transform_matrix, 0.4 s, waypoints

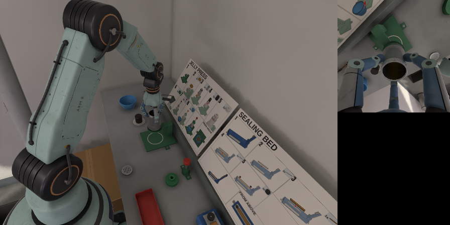R 391 250 933, -1 0 -100, -96 -26 1, 49, tips 0 -32 146, 29 16 147, -28 17 147. Base. Camera 104 -390 1571, 38 65 -66, 87 -49 1
matrix: 0.263 -0.965 -0.009 0.391 -0.965 -0.263 -0.005 0.250 0.002 0.010 -1.000 0.933; gripper: 0.049; thumb: 0.000 -0.032 0.146; index: 0.029 0.016 0.147; middle: -0.028 0.017 0.147
base: 0.000 0.000 0.000

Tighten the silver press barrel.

matrix: -0.564 -0.826 -0.008 0.391 -0.826 0.564 -0.004 0.249 0.008 0.004 -1.000 0.933; gripper: 0.033; thumb: 0.000 -0.026 0.145; index: 0.021 0.012 0.144; middle: -0.021 0.012 0.144
